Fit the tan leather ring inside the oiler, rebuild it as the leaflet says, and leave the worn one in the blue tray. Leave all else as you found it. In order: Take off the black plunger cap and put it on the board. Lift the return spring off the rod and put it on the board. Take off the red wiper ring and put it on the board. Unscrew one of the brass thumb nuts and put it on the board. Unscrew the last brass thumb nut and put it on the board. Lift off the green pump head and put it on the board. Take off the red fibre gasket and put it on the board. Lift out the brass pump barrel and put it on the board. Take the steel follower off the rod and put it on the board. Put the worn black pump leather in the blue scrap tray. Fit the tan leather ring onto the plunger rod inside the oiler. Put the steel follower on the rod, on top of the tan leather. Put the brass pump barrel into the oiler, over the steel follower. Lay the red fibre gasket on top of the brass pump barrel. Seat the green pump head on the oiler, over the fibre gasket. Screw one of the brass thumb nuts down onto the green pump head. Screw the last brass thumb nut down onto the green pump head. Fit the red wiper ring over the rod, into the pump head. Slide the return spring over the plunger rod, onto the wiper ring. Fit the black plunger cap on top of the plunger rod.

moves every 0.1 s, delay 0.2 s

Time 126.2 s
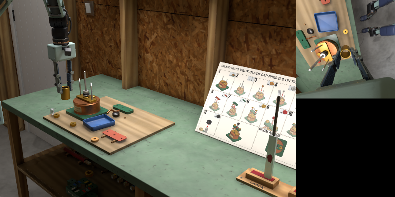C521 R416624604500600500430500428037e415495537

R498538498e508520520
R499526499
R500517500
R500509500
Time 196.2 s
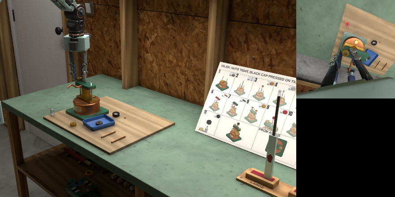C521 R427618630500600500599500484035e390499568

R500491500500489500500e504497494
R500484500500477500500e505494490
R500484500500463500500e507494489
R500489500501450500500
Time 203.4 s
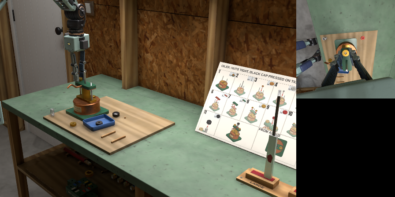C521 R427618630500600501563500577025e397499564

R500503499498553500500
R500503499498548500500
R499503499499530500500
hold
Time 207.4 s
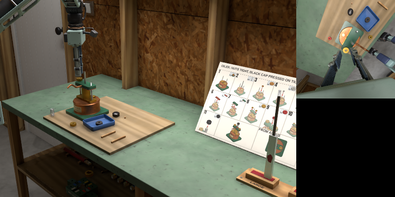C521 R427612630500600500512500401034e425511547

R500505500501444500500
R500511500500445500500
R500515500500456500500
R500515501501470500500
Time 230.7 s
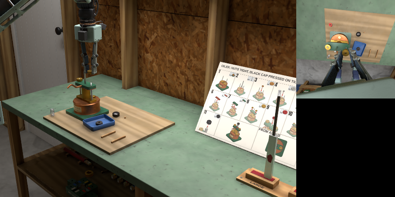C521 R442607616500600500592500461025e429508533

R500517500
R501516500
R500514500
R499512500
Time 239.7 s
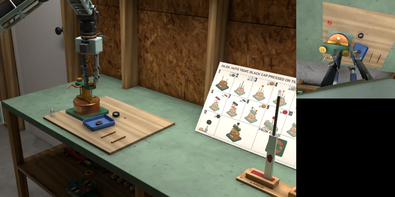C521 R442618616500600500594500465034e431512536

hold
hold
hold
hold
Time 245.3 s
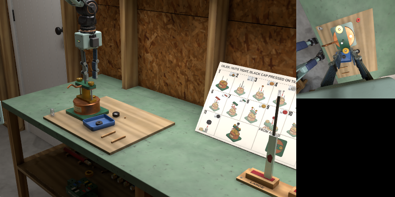C521 R442612615500600500562500578034e393494561

R500500500501443500500e515500488
R500500500501444500500
R500500500501443500500
R500500500500442500500
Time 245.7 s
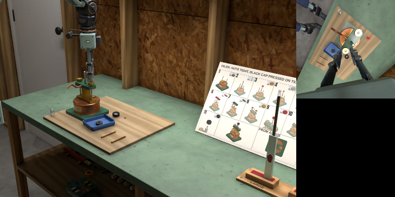C521 R442612616500600500481500598034e399494556

R500500500500443500500
R500500500500444501500
R500500499501443501500
R500500500501443500500
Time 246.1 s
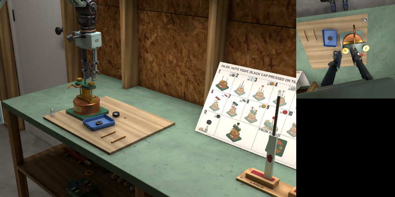C521 R442612616501600500413500549034e404495552

R500500500501443500500
R500500501500443500500
R500500500500444500500
R500500500501444500500
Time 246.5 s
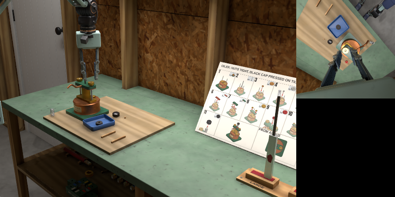C521 R442612616500600500406500466034e410496548

R500500500501442500500
R500500500501443500500e517510488
R500500500500443500500
R501499500500442500500
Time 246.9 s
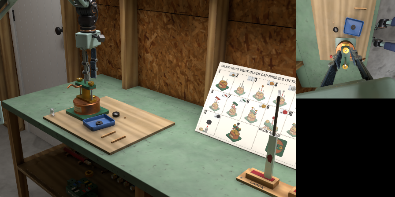C521 R442612616500600500465500406033e416499544

R500500500501442500500
R500506500501443501500
R500511499500445500500
R500515500500456500500
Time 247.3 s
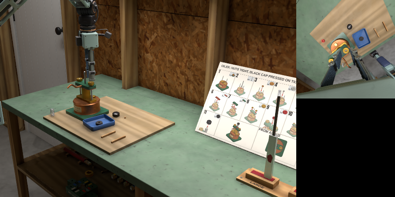C521 R442612616500600500547500412034e423503539

R500515500501469500500
R500510500501484500500
R500503500500495500500
hold
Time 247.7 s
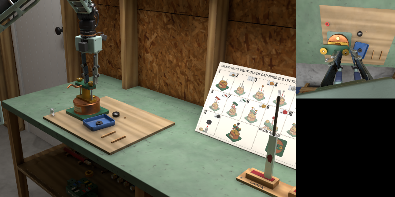C521 R442618616500600500592500460034e429509537

hold
R500500500500501500466
hold
hold
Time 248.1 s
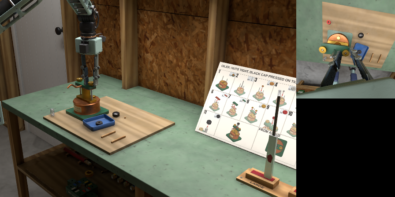C521 R442619616500600500594500465034e429510537

hold
hold
hold
R500500500500503500500
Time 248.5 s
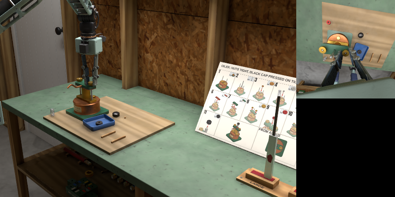C521 R442619616500600500593500464025e429510537

R500500500500522500500
R500501500500543500500
R500501500499552500500
R499501500499554500500
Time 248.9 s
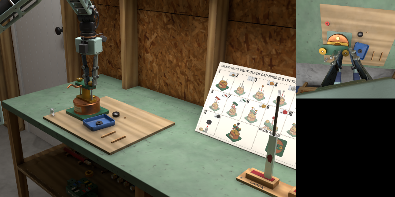C521 R442619616500600500587500451025e428509538

R499501500499554500500e488491509
R499501500499554500500
R499501500499555500500
R499501501499553500500
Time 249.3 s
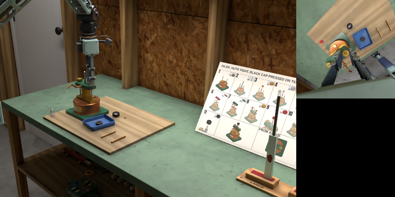C521 R442618615500600500527500404025e423505542

R499501501499555500500
R499501501499554500500
R499501501499553500500
R499501501499553500500
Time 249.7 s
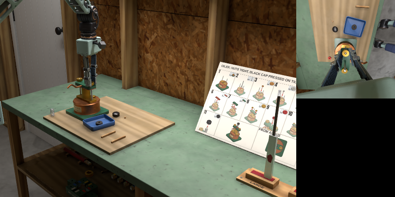C521 R442618615500600500447500415025e416501546

R499501501499554500500
R499501501499555501500
R499501501499555501500
R499501501499554500500
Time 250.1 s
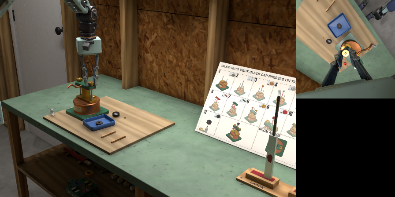C521 R442618615500600500402501478024e410498550

R499501501499553500500
R499501501499553500500e491499508
R500502501499554500500
R500502500499554500500
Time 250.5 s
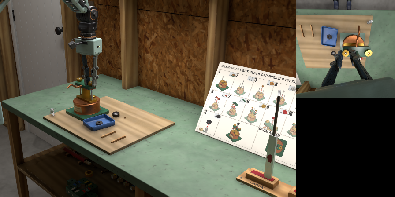C521 R442618615500600500417500556024e404497555

R500502500499554500500
R499502500499554500500
R499502500499555500500
R499502500499554500500
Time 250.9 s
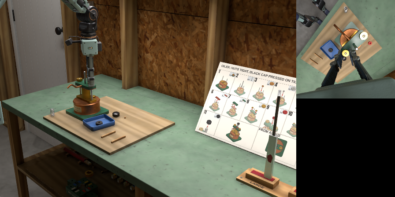C521 R442618616500600500484500599024e400497559

R500502500498553500500
R500502500498554500500
R499502500498554500500
R499502500499554500500
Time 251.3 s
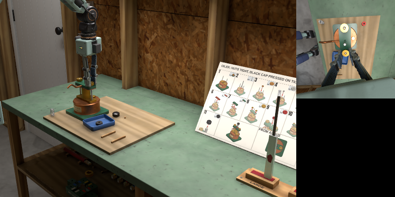C521 R442618616500600501561499579024e394497563

R499502500499554500500
R500502500498555500500
R500502500498553501500
R500502500499551500500
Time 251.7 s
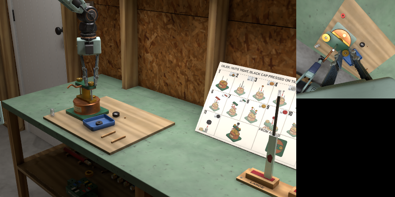C521 R442618616500600501600500510024e388498568

R499502500499531500500
hold
hold
hold
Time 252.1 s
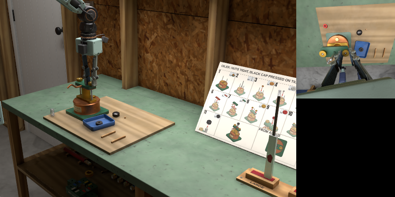C521 R442618616500600501584500446024e383500572

R499502500500499500510
R499502500500499500509
hold
hold
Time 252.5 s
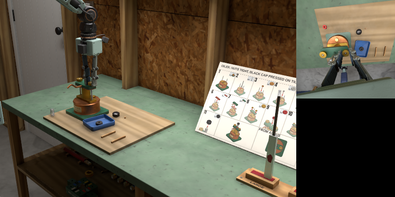C521 R442618616500600501583500444029e383500572

R501496499499494500500
R501488499500484500500
R500484500500470500500
R500486499500454500500
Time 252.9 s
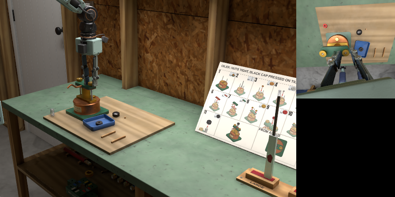C521 R442617616500600500587500451033e383500572

R500492500501445501500
R500496500501443501500
R500499500501442500500
R500500501501441500500
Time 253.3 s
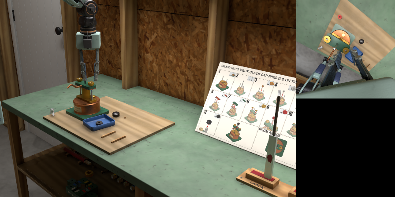C521 R442612615500600500599500517033e386496566

R500500500501442500500
R500500500501442500500
R500500500500441500500
R500500500500441500500
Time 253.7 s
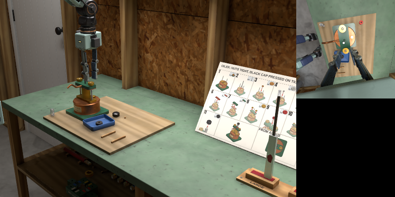C521 R442612616500600500551500586033e391495562

R500500500501443501500
R500499500501443501500
R500499500501442500500
R500500500501443500500
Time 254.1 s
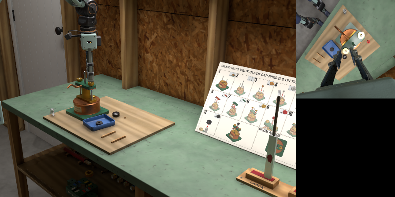C521 R442612615500600500466500594033e397494558

R500500500500443500500e516503489
R500500500500443500500
R500500500501443500500
R500500500501443501500
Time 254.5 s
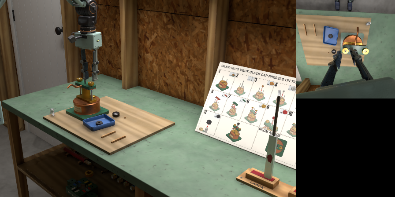C521 R442612616500600500406500535033e403495553

R500500500500442501500
R501501500500442500500
R500500500501441500500
R500500500501442500500
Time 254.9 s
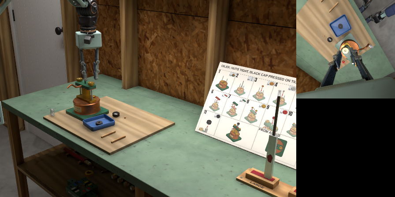C521 R442612616500600500412500452033e409496549

R500500500501442500500
R500500500501442500500
R500500500501441500500
R500500500501442500500
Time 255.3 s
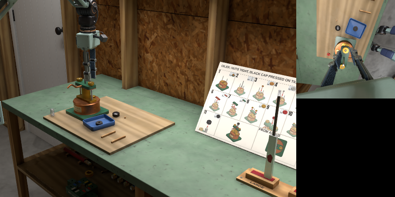C521 R442612616500600500480500402033e415498544

R500503500500443500500
R500508500500442500500
R501513500501449500500
R500516500501461500500
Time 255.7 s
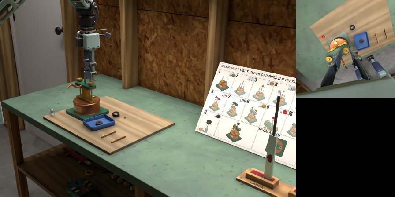C521 R442613615500600500562500421033e421502540

R500512500500477500500
R500506501500490500500
hold
hold
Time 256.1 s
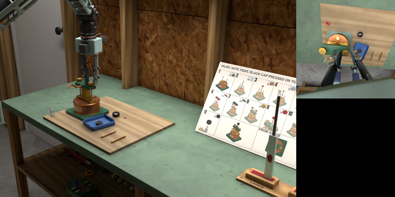C521 R442619616500600500592500461033e427508539

R500500500500501500466
hold
hold
hold
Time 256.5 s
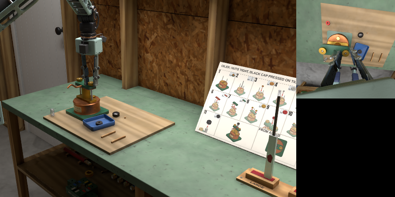C521 R442619616500600500592500461029e427508539

hold
hold
R500500500500504500500
R500500499500523500500
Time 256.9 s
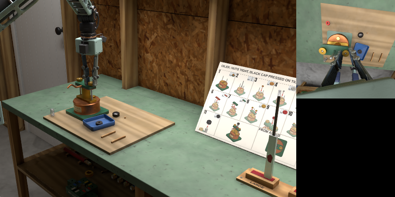C521 R442619616500600500592500461025e427508539

R499500499500543500500
R499500500499552500500
R499501500499555500500e489492509
R499501500499555500500
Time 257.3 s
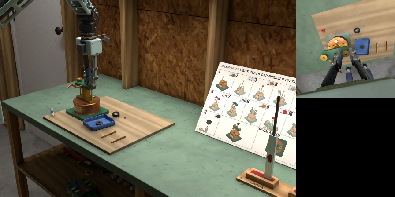C521 R442619616500600500568500426025e425506540

R499501500499555500500
R498501500499555500500
R498501501499555501500
R498501501499554501500
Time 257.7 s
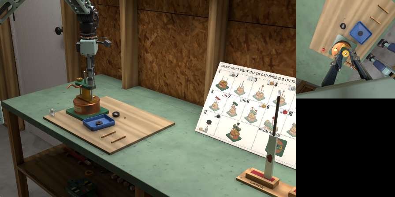C521 R442619615500600500492500400025e419502544

R498501501499554500500
R498501501499555500500
R498501502499554500500
R499501502499554501500
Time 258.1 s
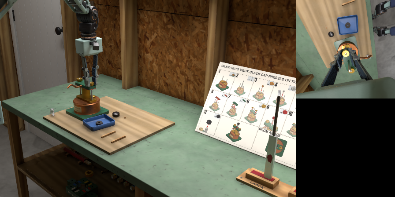C521 R442619615500600500421501438025e413499548

R499501502499554501500
R499501502499555500500
R499501502499554500500
R500502502500555500500
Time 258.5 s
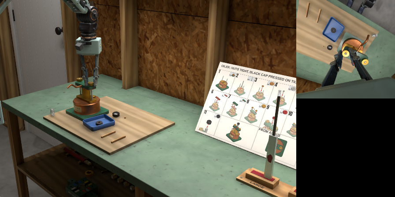C521 R442619615500600500401500515025e407497553

R500502501500555500500
R500502501499554500500
R500502501499555500500
R500502501499554500500
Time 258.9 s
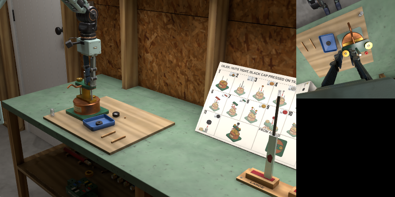C521 R442618615500600500443500582025e401497558

R501502501499554500500
R501502500499555500500
R501502500498555499500
R500502500498555499500
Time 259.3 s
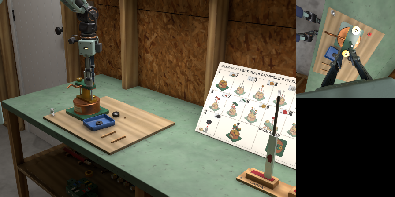C521 R442618616499600501521500598025e396497562

R500502499498555500500
R500502499499555500500
R500502499499555500500
R500502499498555500500
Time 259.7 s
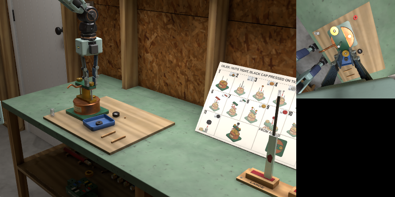C521 R442618616500600501586500551025e390498567

R500502499498552500500
R500502499498546500500
R499502499499540500500e493504506
R499502499499531500500
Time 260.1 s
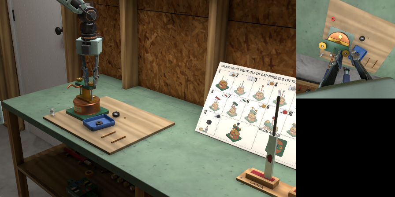C521 R442618616500600500597500474025e384500572

R499502499499525500500
R499502499499519500500
R499502499499515500500
R499502499500509500500
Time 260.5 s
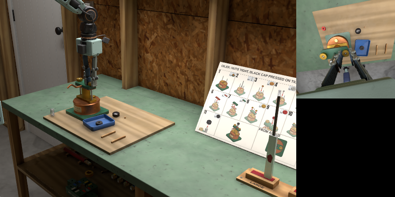C521 R442618616500600500577500436024e381501574

hold
hold
R499502499499500501510
R499502499499500501509
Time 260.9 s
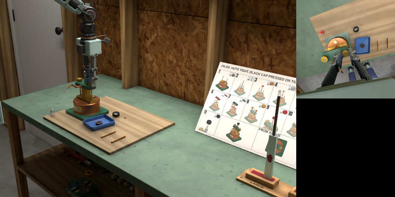C521 R442618616501600501569500428024e380502575

hold
hold
hold
hold
